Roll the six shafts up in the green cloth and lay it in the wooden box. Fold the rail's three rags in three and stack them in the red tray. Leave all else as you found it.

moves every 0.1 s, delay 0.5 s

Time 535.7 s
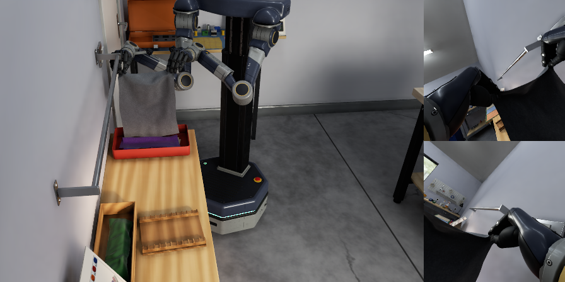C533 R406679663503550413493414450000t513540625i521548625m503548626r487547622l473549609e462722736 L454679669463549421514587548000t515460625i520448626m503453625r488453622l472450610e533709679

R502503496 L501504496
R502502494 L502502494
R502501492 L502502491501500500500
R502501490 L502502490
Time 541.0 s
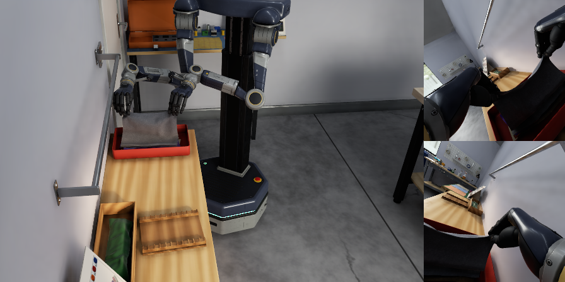C533 R407725657506581441489442419000t513540625i521549625m503548627r487547622l473549609e465727745 L455726662471581448522558578000t515460625i520448626m503453625r488453622l472450610e549722689

hold
hold
hold
hold
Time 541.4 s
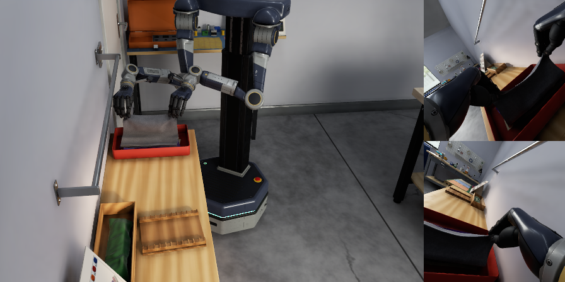C533 R407729659506583445489445417000t513540625i521549625m503549627r487547622l473549609e465728746 L455730664473583452523555581000t515460625i520448626m503453625r488453622l472450610e549723690

hold
R501499501
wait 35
R501502499502500499500 L501502498502499499500e499498496
R501505496505500499500 L501505496505499499500e498497496
R501508492508500499500 L501508492508498498500
R501511490511500499500 L502511489510497497500
R502512490512500498500 L501512489512497497500
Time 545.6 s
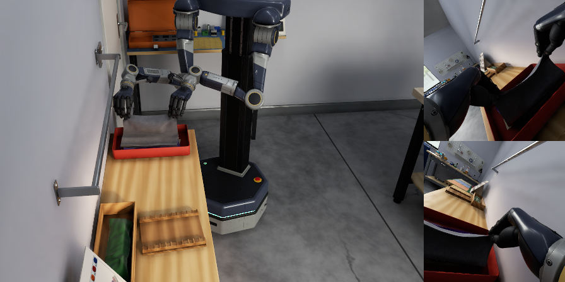C533 R407729659506583444489445417000t513540625i521549625m503549627r487547622l473549609e465728746 L455730664472583452523555581000t515460625i520448626m503453625r488453622l472450610e549723690

R502511489512500498500 L501511489512498497500
R501510489513500498500 L502510488513497497500
R502510490514499498500 L502510488514496497500
R501509489516499498500e491483477 L502509488515496497500
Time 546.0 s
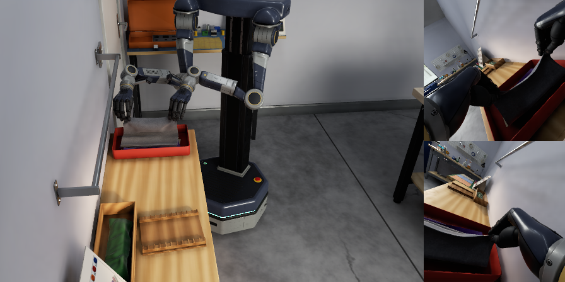C533 R407733656508589455488456411000t513540625i521549625m503549627r487547622l473549609e464726742 L455734661476589460521545587000t515460625i520448626m503453625r488453622l472450610e548722689

R501509488517499498500e490480475 L502509488517496497500
R502509488517499498500 L502509487518495497500
R502509489517499499500 L502509487517495497500
R501507491516499499500 L502508489515496498500
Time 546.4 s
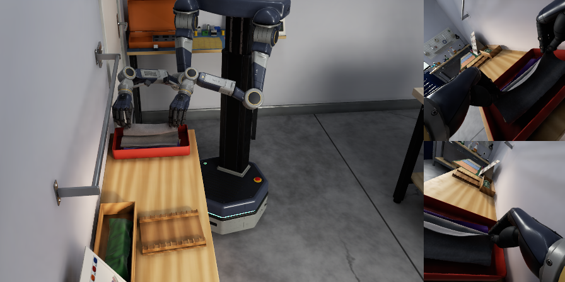C533 R408739652511596473488474404000t513540625i521549625m503549627r487547622l473549609e461721734 L456739656481596478518525595000t515460625i520448626m503453625r488453622l472450610e545720687

R501506492514499499500 L503506492513497498500
R501504494510499499500 L502504494510497499500
R501502497506500499500 L501502497506498499500
L501500499
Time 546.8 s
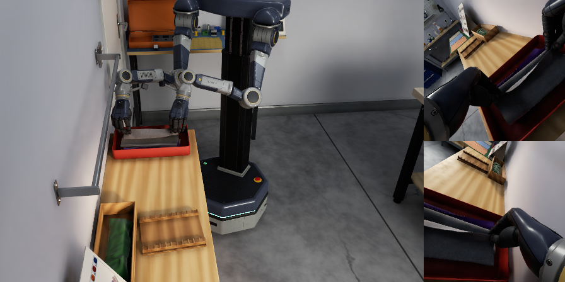C533 R408743647514599499489501401000t513540625i521549625m503549627r487547622l473549609e456713725 L456743651486599503512499599000t515460625i520448626m503453625r488453622l472450610e542717684

R501499500
L501499501500500501500
hold
L501500500
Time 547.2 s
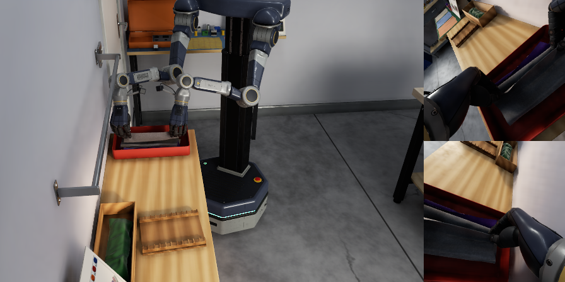C533 R409746645516598515490517402000t513541625i521549625m503549627r487547622l473549609e451705719 L457746649488598518508483598000t515460625i520448626m503453625r488453622l472450610e539715682

R501499501501499500500t503515495i499491497m501495497r500501500l499501500 L501500500501500500500t502485494i500510496m501503498r499499500l500499500e500496496
R501499501502499500500t502505497i500503500m501503498r500507501l499506501 L501500500503499499500t501495497i500502499m501495500r499492501l499493500
R500499500503500500500t502493500i500511501m501512499r500512501l499513501 L501499499504499499500t500507499i500491500m500487500r500486501l499487500
R501499500503500500500t502488500i500515500m501515499r500513500l500514500 L501499499504499500500t499512500i499487500m501484500r500484500l500485500
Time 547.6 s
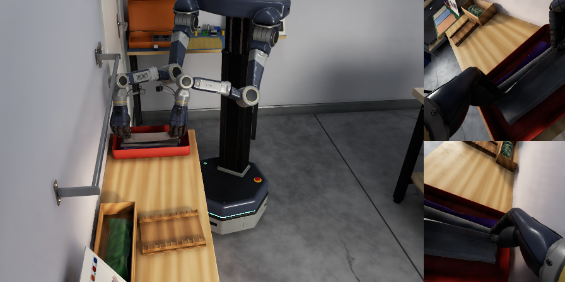C533 R409746645516598516490517402000t513541625i521549625m503549627r487547622l473549609e451705719 L457746649487597518508483598000t515460625i520448626m503453625r488453622l472450610e540715682

R501499499502500500500t502487500i500515499r501508499l499512500 L501499498503499500500t500513501i500485500m500486500l501491500
R501499498t500493500i500508499r500508499l501507499 L501499497t500507500i500493499m500493500r500494499l501494500
R501497497499500500500r500505500 L501498495499501500500t500502500i500499499
R501496496497500500500i500499500 L502497494497501500500
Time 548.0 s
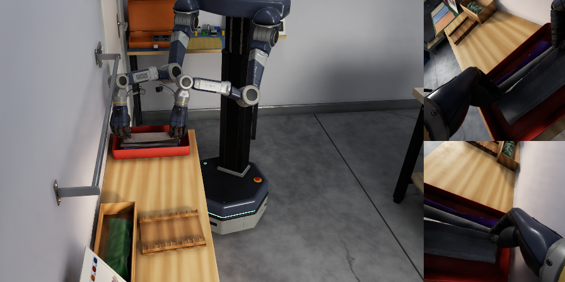C533 R409746645516597518491519402000t513540624i521551626m503552626r487551622l472553610e450704719 L457746649488597521507480598000t515460624i521447626m504450625r487448622l472446610e540714681

R502495495496501501500l500501500 L502496494496501500500
R502493495495501501500 L502494493494502501500
R502491495493501501500 L501491494492503501500
R503488496492501501500 L501489496491503501500
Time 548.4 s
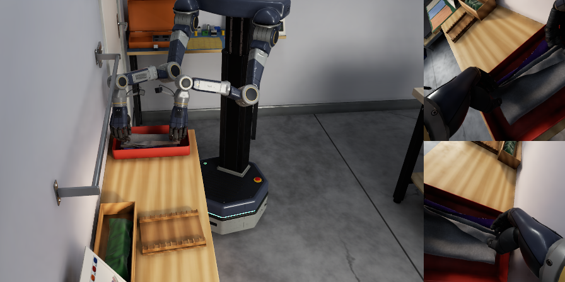C533 R409745644516597520491522403023t515528624i521566625m504565626r487565621l472567609e449702718 L457746647488596524507477597023t515472624i521434625m504435625r487435621l472433610e539713680

R503486499490501501500 L501487499489502502500
R502485502488501502500 L502485502487502502500
R501484505486501502500 L501483507485503502500
R501482508484501502500 L500480510483503503500
